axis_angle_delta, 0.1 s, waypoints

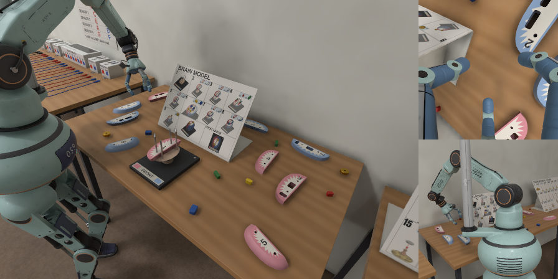R 312 396 129, 25 -50 -83, -47 68 -56, 78, tips 0 -36 147, 45 26 147, -47 27 147. Base. Camera 471 -701 598, 14 80 -58, 99 -14 4

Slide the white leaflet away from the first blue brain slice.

position: 6.6 -3.2 1.7; rotation: -0.85 -0.52 -0.09 24.4; gripper: 5.7; thumb: 0.0 0.1 -0.1; index: -1.3 -0.7 0.0; middle: 1.3 -0.8 0.0
base: 0.0 0.0 0.0
